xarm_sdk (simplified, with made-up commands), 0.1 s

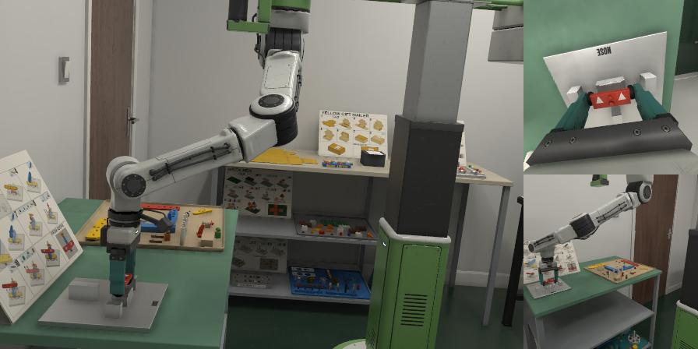R 638 429 57, 0 4 -100, 0 100 4, 79. Base. Camera 383 1546 528, -2 -98 -20, -100 0 7
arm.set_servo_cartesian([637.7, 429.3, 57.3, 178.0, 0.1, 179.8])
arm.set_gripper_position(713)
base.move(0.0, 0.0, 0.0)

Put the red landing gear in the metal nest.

arm.set_servo_cartesian([637.1, 429.8, 47.9, 176.6, -0.1, 179.8])
arm.set_gripper_position(628)
base.move(0.2, 0.2, 0.0)
